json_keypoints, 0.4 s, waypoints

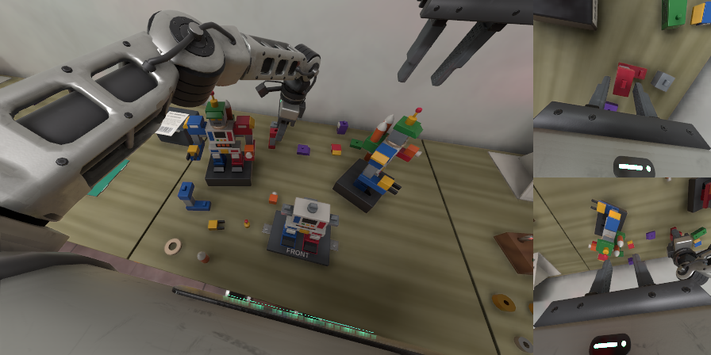R 434 -150 332, 21 0 -98, 1 100 0, 37. L 576 72 68, -2 21 -98, 99 12 0, 41. Base. Head 12 54. Camera 112 15 457, 58 12 -81, 21 -98 0
{"right": {"points": [409.2, -150.0, 449.2, 434.0, -178.3, 331.8, 434.7, -121.7, 331.9]}, "left": {"points": [578.6, 47.0, 184.8, 606.2, 75.7, 67.6, 545.7, 68.6, 67.5]}, "base": [0.0, 0.0, 0.000], "head": [0.210, 0.941]}

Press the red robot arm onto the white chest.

{"right": {"points": [409.1, -149.8, 448.9, 433.9, -178.2, 331.5, 434.6, -121.5, 331.6]}, "left": {"points": [578.6, 47.1, 184.8, 586.4, 73.4, 67.5, 565.7, 70.9, 67.5]}, "base": [-0.2, 0.0, 0.000]}
